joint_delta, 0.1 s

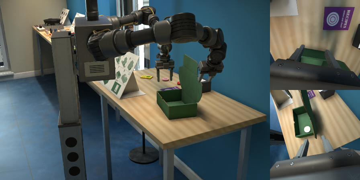R joints 111 38 -125 91 -37 37 -115, 580 -204 243, -3 57 -82, 100 1 -3, 44. L joints 100 25 -115 111 -67 1 84, 478 183 130, 0 -1 -100, 100 -1 0, 70. Torso joints 848. Base. Camera -18 -1619 739, 16 93 -34, 98 -18 -3

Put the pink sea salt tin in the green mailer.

L506581481479498507395500 B500500500
